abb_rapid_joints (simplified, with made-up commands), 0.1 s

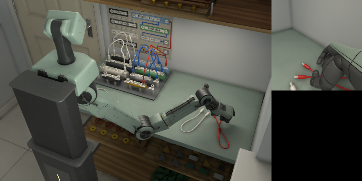R joints 50 33 85 0 -80 33, 569 -526 47, 32 13 -94, 24 -97 -5, 11, tips 23 35 129, 24 78 130, 8 52 90, -13 49 79. Torso joints 557. Base. Camera -666 -654 1249, 67 36 -65, 44 -90 -4
MoveAbsJ [50.0,33.5,85.0,-0.3,-79.9,33.2], v10, fine, tool0;
g_MoveTo 11.1;
Set_thumb [22.5,34.8,128.8];
Set_index [23.8,77.9,130.3];
Set_middle [7.8,52.1,89.9];
Set_ring [-13.5,48.6,79.4];
Set_torso [556.8];
Set_base [0.0,0.0,0.0];

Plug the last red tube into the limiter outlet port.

MoveAbsJ [49.5,33.8,82.2,-0.7,-77.5,33.6], v150, fine, tool0;
g_MoveTo 5.0;
Set_thumb [22.5,39.8,127.8];
Set_index [23.8,73.9,129.3];
Set_middle [7.8,52.1,88.9];
Set_ring [-13.5,48.6,78.4];
